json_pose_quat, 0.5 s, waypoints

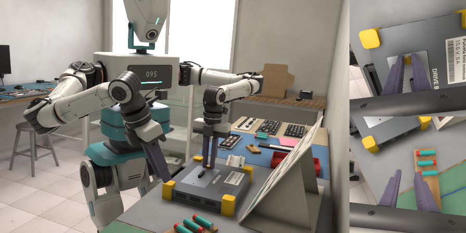R 547 -212 152, 5 42 -91, 99 -11 0, 28. L 390 109 58, 0 0 -100, 90 43 0, 17. Base. Camera 1172 -663 492, -77 59 -23, 60 80 5
{"right": {"position": [0.547, -0.212, 0.152], "rotation": [0.145, -0.728, -0.650, -0.161], "gripper": 0.028}, "left": {"position": [0.390, 0.109, 0.058], "rotation": [0.001, -0.533, -0.846, 0.001], "gripper": 0.017}, "base": [0.000, 0.000, 0.000]}

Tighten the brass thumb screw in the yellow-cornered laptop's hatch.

{"left": {"rotation": [0.001, -0.470, -0.883, 0.001], "gripper": 0.028}}
